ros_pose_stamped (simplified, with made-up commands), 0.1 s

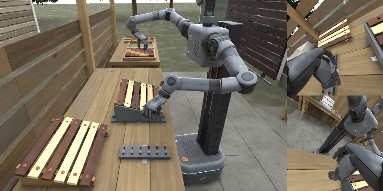R 418 -420 291, 0 1 -100, -77 64 1, 43, tips 17 17 124, 26 77 125, 6 76 125, -15 77 121. L 511 415 122, 2 0 -100, -96 -29 -2, 10, tips 18 -28 108, 26 -65 109, 6 -44 74, -13 -40 66. Base. Camera 692 1239 702, -15 -87 -47, -99 17 -1
right_pose: {position: {x: 0.4180, y: -0.4195, z: 0.2912}, orientation: {x: -0.426, y: 0.905, z: 0.004, w: 0.001}}
right_gripper: {position: 0.0427}
right_thumb: {thumb_x: 0.0167, thumb_y: 0.0173, thumb_z: 0.1238}
right_index: {index_x: 0.0262, index_y: 0.0766, index_z: 0.1246}
right_middle: {middle_x: 0.0056, middle_y: 0.0764, middle_z: 0.1245}
right_ring: {ring_x: -0.0152, ring_y: 0.0765, ring_z: 0.1211}
left_pose: {position: {x: 0.5105, y: 0.4150, z: 0.1217}, orientation: {x: -0.803, y: 0.596, z: -0.005, w: 0.007}}
left_gripper: {position: 0.0100}
left_thumb: {thumb_x: 0.0176, thumb_y: -0.0277, thumb_z: 0.1080}
left_index: {index_x: 0.0256, index_y: -0.0649, index_z: 0.1094}
left_middle: {middle_x: 0.0056, middle_y: -0.0436, middle_z: 0.0745}
left_ring: {ring_x: -0.0131, ring_y: -0.0404, ring_z: 0.0663}
base: {forward: 0.0000, left: 0.0000, turn_left: 0.000}

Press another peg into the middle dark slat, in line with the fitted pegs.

right_thumb: {thumb_x: 0.0167, thumb_y: 0.0174, thumb_z: 0.1238}
right_index: {index_x: 0.0262, index_y: 0.0768, index_z: 0.1246}
right_ring: {ring_x: -0.0149, ring_y: 0.0761, ring_z: 0.1211}
left_pose: {position: {x: 0.5251, y: 0.4646, z: 0.1097}, orientation: {x: -0.832, y: 0.555, z: -0.003, w: 0.003}}
left_gripper: {position: 0.0102}
left_thumb: {thumb_x: 0.0177, thumb_y: -0.0276, thumb_z: 0.1080}
left_index: {index_x: 0.0259, index_y: -0.0650, index_z: 0.1097}
left_middle: {middle_x: 0.0056, middle_y: -0.0437, middle_z: 0.0740}
left_ring: {ring_x: -0.0133, ring_y: -0.0403, ring_z: 0.0656}
